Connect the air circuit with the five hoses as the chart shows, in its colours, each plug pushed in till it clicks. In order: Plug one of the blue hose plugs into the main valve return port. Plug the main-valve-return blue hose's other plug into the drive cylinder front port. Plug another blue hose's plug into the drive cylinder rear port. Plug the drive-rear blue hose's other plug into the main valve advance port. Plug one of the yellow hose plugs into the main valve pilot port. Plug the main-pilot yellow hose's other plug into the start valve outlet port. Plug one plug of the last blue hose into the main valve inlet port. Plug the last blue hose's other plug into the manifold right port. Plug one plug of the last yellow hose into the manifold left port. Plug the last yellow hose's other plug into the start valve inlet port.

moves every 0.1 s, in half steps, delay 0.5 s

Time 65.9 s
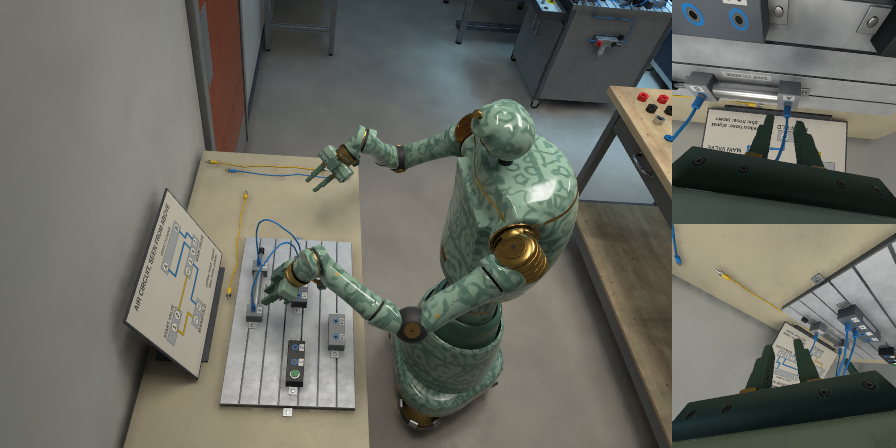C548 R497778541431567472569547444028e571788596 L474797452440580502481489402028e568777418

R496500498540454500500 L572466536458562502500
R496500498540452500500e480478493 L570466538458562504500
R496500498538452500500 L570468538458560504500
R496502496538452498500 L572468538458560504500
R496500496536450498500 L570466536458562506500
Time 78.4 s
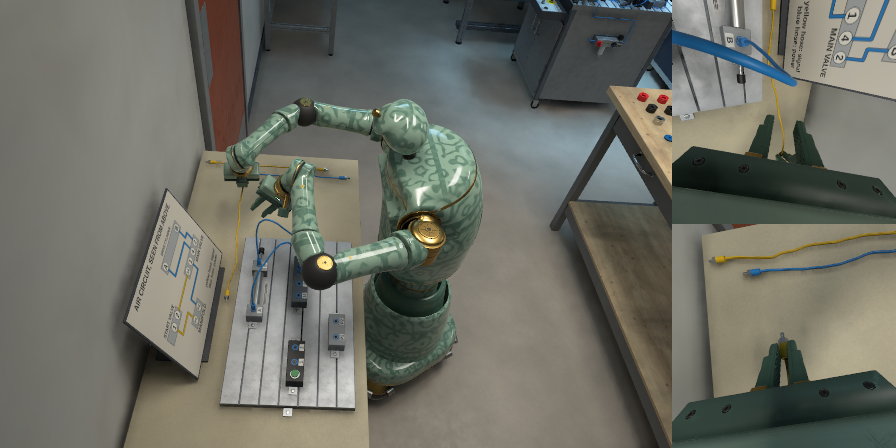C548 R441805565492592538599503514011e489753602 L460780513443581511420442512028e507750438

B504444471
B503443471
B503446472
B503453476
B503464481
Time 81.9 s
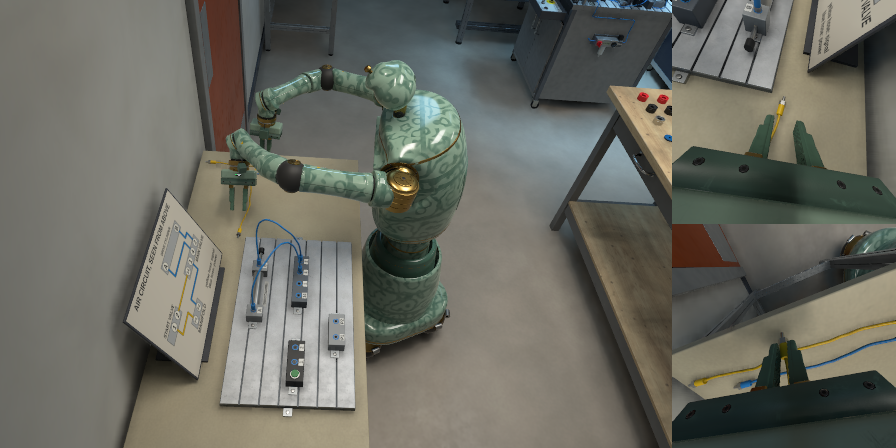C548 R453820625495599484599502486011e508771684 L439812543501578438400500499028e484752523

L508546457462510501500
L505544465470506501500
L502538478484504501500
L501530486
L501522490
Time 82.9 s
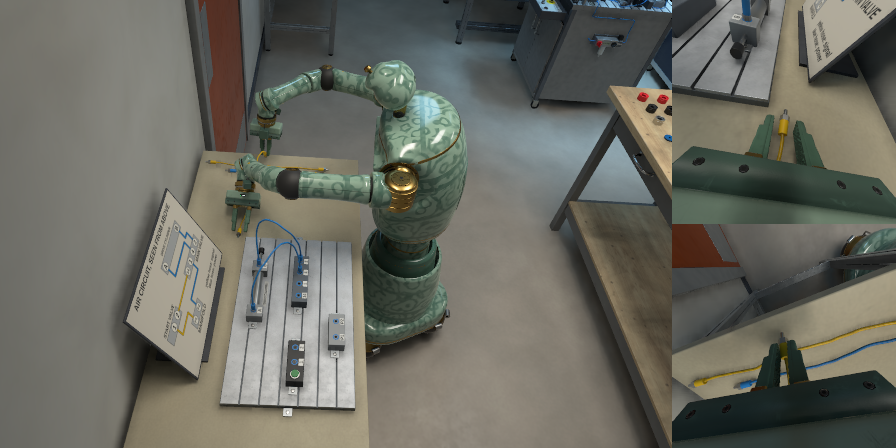C548 R453820625495599484599502486011e507771684 L441827532495557418400499506028e484763527

L502502500
hold
hold
hold
hold
R504496502498504504500 L500484500512500499500
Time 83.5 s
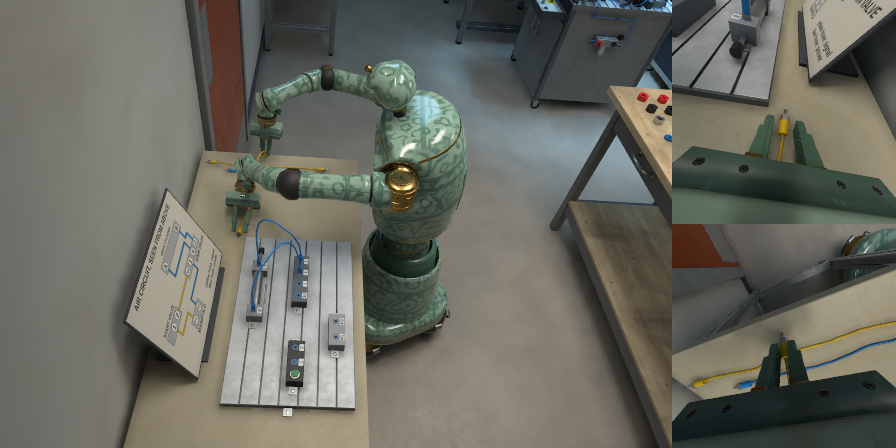C548 R453820625495599484599502486011e507771684 L441827532495557418400500506012e484763527

R506492503499508508500 L504462502526500498500
R511486507497514512500 L519444516542504502500e505446415
R515480511496518518500 L537438537557510505500
R517476515494524523500 L549436552567514508500
R519472516490528525500 L556436561569516510500
R522468518488530527500 L558436563569516512500
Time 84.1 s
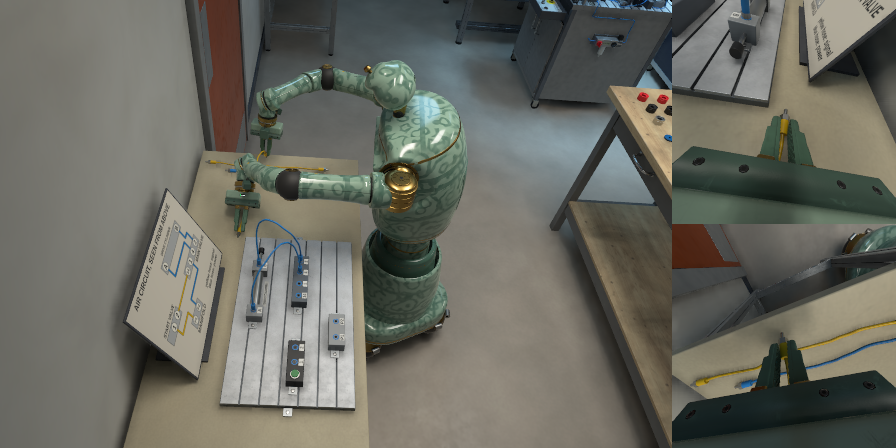C548 R453820625492598483598505483011e509771686 L441823532495564423400500506011e484759521

R522466518487530529500 L558436565569516514500
R522466518485530529500 L558434567570518516500
R521466516483530530500 L558430565570518518500
R521468516482526528500 L558426565570518520500
R519470514482522526500 L558424565570518520500
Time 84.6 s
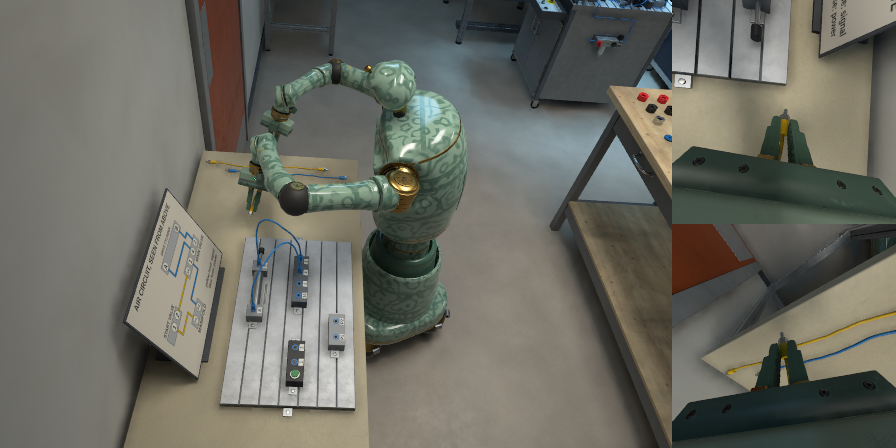C548 R458813629467593481589523460011e519771698 L453807546480594473403483515011e490750494

R517476513484518521500 L556426561564518520500
R513482511487514515500 L549434554558516521500
R507486507491510511500 L538450539544512516500
R504492504495506506500 L524466524529508512500
L511484513514504505500
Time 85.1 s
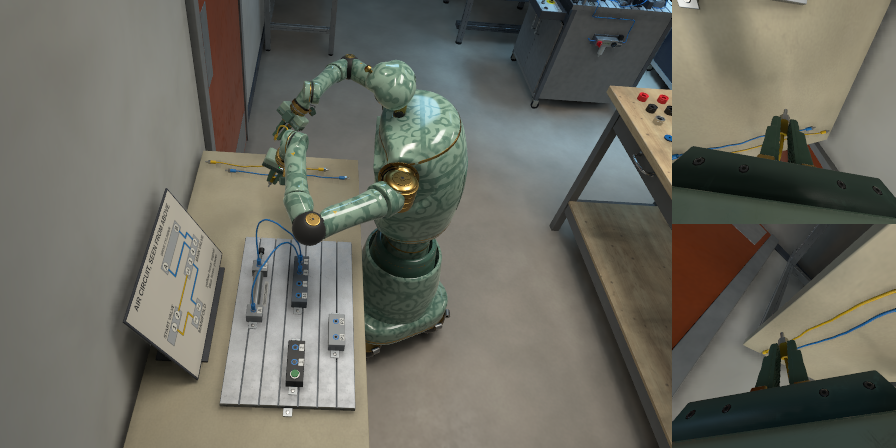C548 R463804634439577479567535435011e532771708 L469788563464586537411457512011e501757474

R502498502 L505494506
hold
hold
hold
B499503500
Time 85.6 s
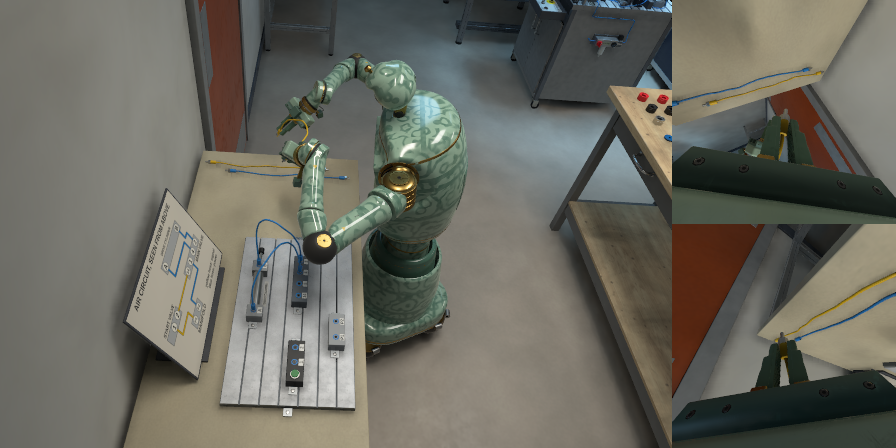C548 R465801635431569479558536427011e537772711 L477776572458563565418443503011e507763467

B497508501
B494514502
B492521502
B490527503
B488532503
B486536504
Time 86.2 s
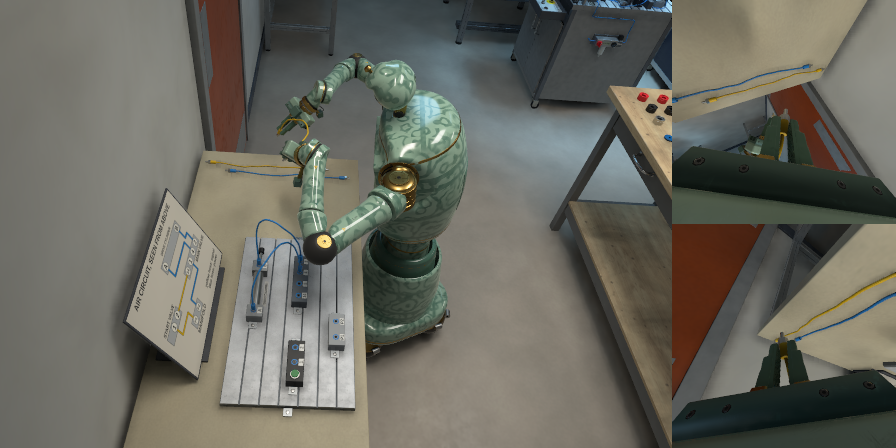C548 R466801635431569479558535427011e537772710 L477776572459563566418443503011e507763466

B484541504
B483545505
B482548505
B481551505
B480552506
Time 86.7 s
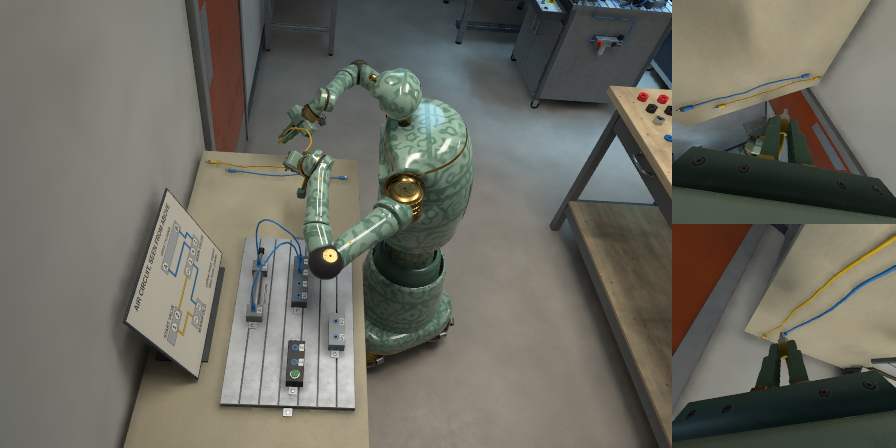C548 R469801619431569478559536428011e540772693 L481776556458563565418443502011e513763449

B479554506
B479554506
B480553506
B480552505
R500500500 B481551505
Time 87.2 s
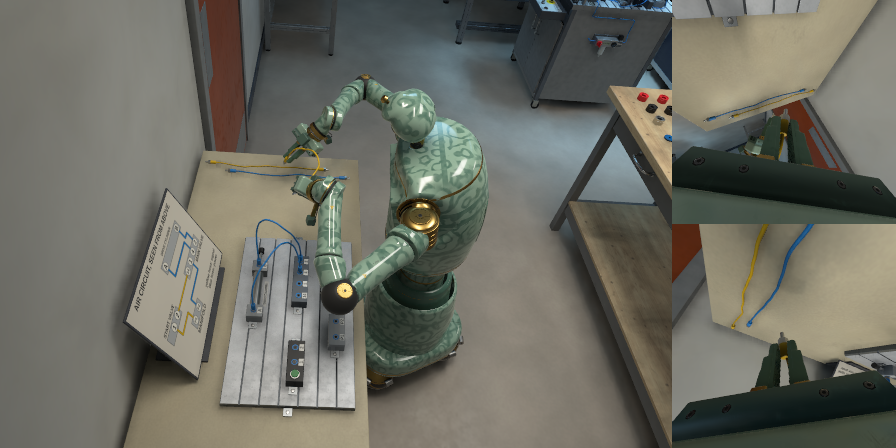C548 R476801591432569477560536429011e546772665 L489776528457563564418443500011e523763421

B482549505
B482546505
B483542505
B486537504
B488533503
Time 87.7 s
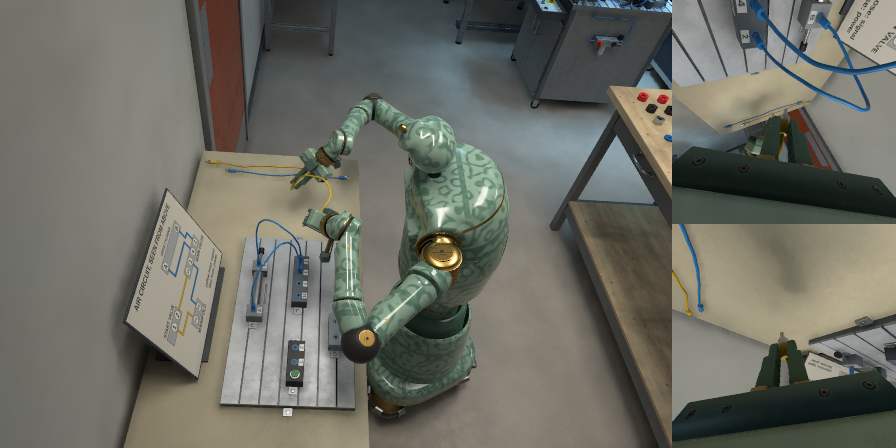C548 R485801558432569476562536430011e552772635 L499776496455563564418443498011e535763390

B490527503
B492521503
B494516502
B496510501
hold
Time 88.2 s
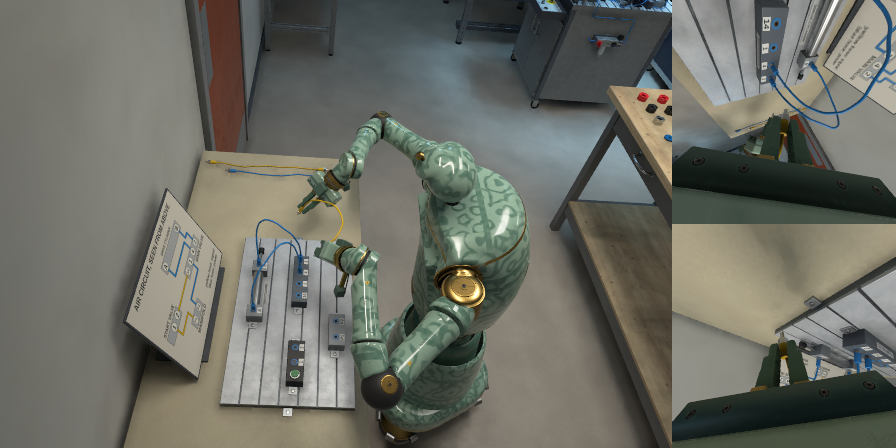C548 R492801533433569474563536431011e558772612 L508776471454563563418443497011e545763366

hold
hold
hold
hold
R504496488496504502500 L496508480506490492500
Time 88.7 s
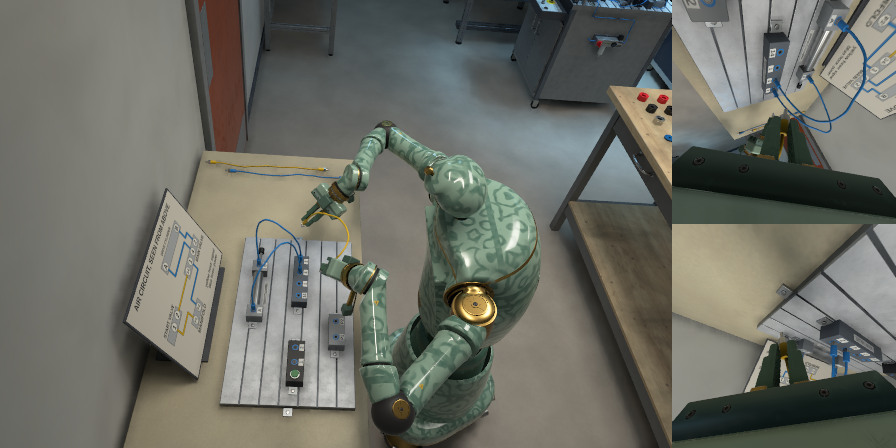C548 R495801523433569474564536432011e560772604 L511776460454563563418443496011e548763359

R504490474494506502500 L488520458512478484500
R505484456490510504500 L481530428520464474500
R509480440486514506500 L475538408526452466500
R511476430482516508500 L469540396524444460500
R511474424480516508500 L463536394515442454500
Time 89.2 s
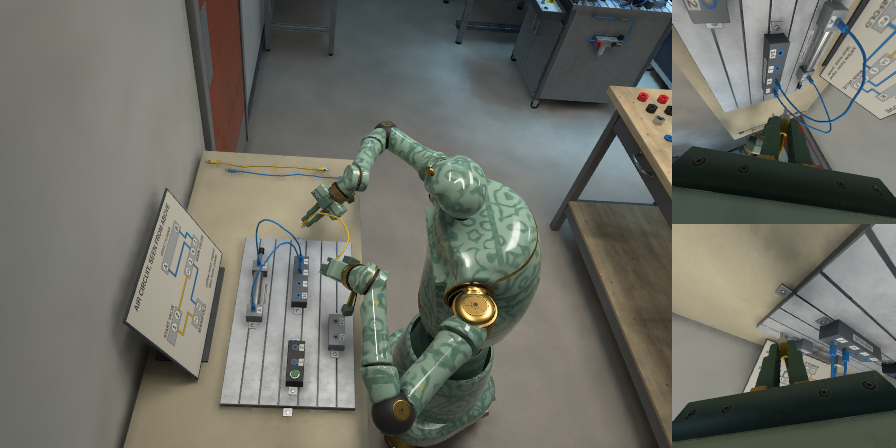C548 R495801523433569474563535431011e559772603 L511776460454563562417444496011e550764357

R511474422478516508500 L461528398505442450500
R511474422478518508500 L461528404499446452500
R511476432480514508500 L469546432498460466500
R509480444484512508500 L478566464496474480500
R508486460488508504500 L486562490498486492500
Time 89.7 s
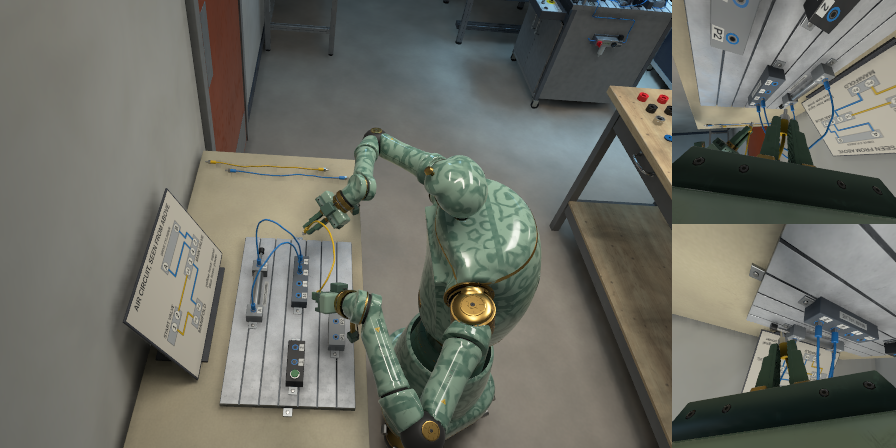C548 R497796508427563474553529420011e546776592 L504785438449566555416475453011e567765346

R506492474492504502500 L494548500
R504494488496502502500 L500524504
L502506502
hold
R502500500
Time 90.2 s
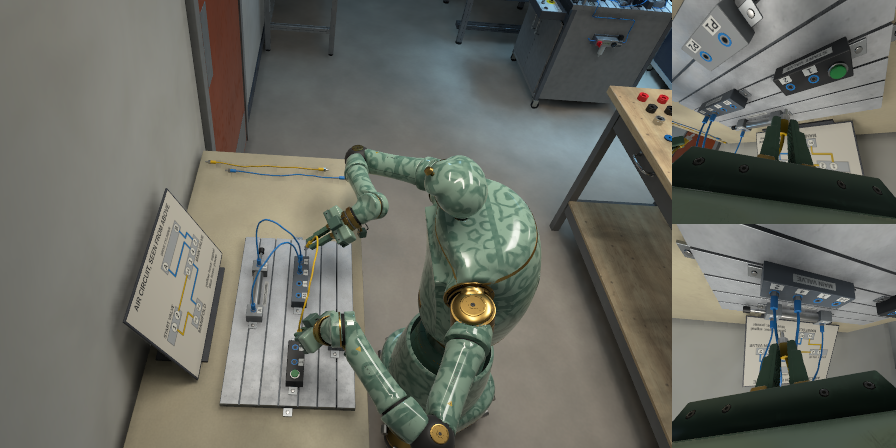C548 R499790490419553474540517410011e534780574 L495798420456582537436500424011e567766347

L500500502
L498510506500502500500
L496522508500502502500
L498524506
L500520504
L502516502
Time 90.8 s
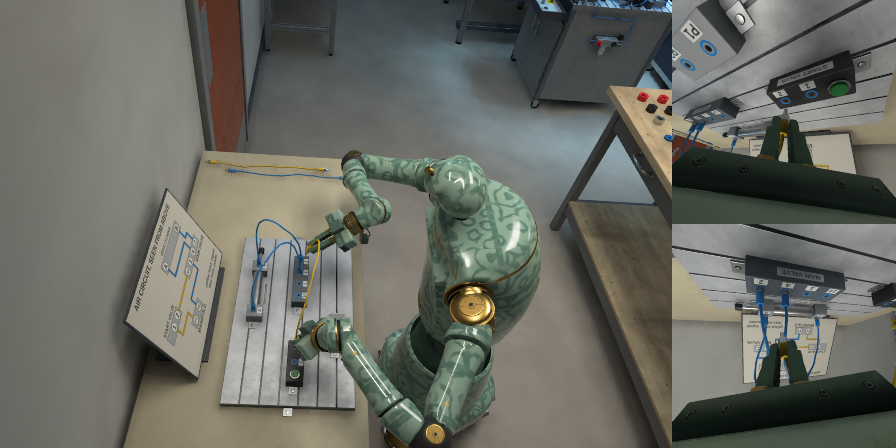C548 R500790488419552473539514409011e533780572 L495803420455581537436500423011e567767347

L502516500
hold
hold
hold
hold
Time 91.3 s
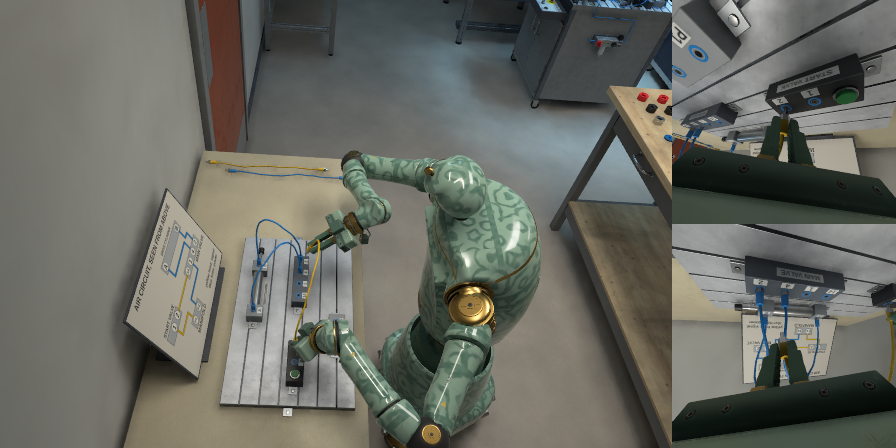C548 R500790488419552473539514409011e533780572 L494808422455581538435499424011e566770347

L500514500
L500522500
L500528500
L500534500
hold
L502524500
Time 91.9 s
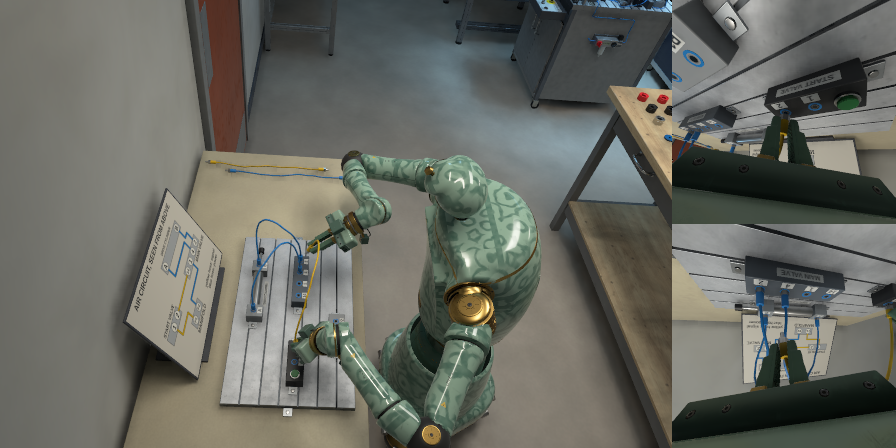C548 R500790488419552473539514409011e533780572 L494810422454581538435499424011e567770347

hold
hold
hold
hold
hold
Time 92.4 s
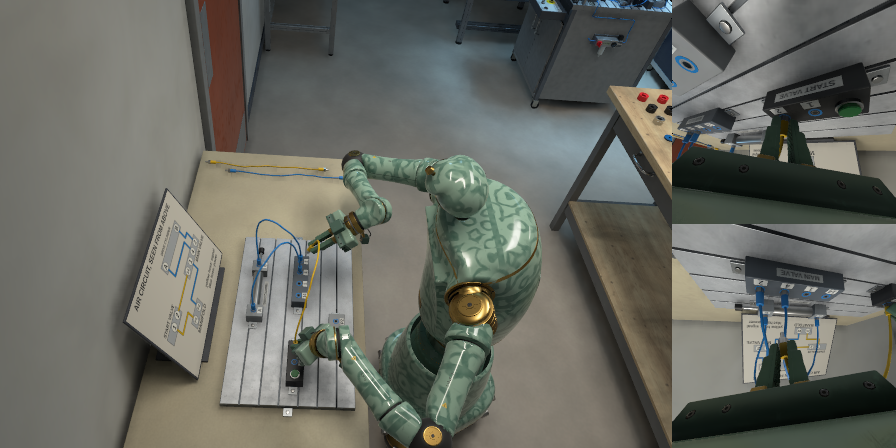C548 R500790488419552473539514409011e533780572 L494812422453580539436499424011e568771347

hold
L502506500
L502494500
L500492500
hold
